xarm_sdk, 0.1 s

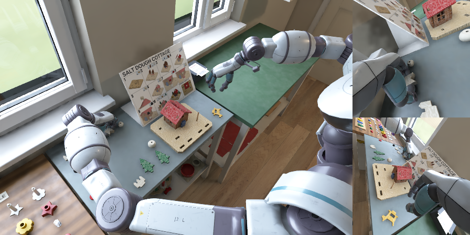R 641 -267 174, 1 1 -100, 70 71 2, 21, tips 21 37 153, 30 78 155, 6 79 154. L 908 236 -2, -1 0 -100, -32 95 0, 14, tips 24 -34 133, 26 -81 134, 9 -55 79. Base. Camera 226 533 926, 42 -50 -75, -72 -69 6
right.set_servo_cartesian([641.0, -267.5, 173.6, 179.0, 0.0, 135.5])
right.set_gripper_position(149)
right.move_thumb(21.2, 37.4, 153.1)
right.move_index(30.4, 78.4, 154.8)
right.move_middle(6.1, 79.0, 154.1)
left.set_servo_cartesian([908.0, 235.7, -1.5, -179.9, -0.4, -161.5])
left.set_gripper_position(100)
left.move_thumb(24.3, -33.6, 133.1)
left.move_index(26.1, -81.2, 134.4)
left.move_middle(8.8, -54.9, 79.4)
base.move(0.0, 0.0, 0.0)

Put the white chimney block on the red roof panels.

right.set_servo_cartesian([641.3, -267.3, 173.5, 179.0, 0.0, 135.5])
right.set_gripper_position(148)
right.move_thumb(21.1, 37.9, 153.2)
right.move_index(30.3, 77.8, 154.2)
right.move_middle(6.1, 79.1, 154.0)
left.set_servo_cartesian([907.9, 236.7, -1.5, -180.0, -0.4, -161.5])
left.set_gripper_position(0)
left.move_thumb(24.6, -37.8, 131.7)
left.move_index(26.9, -75.5, 133.0)
left.move_middle(8.8, -56.0, 79.0)
base.move(0.1, -0.1, 0.0)
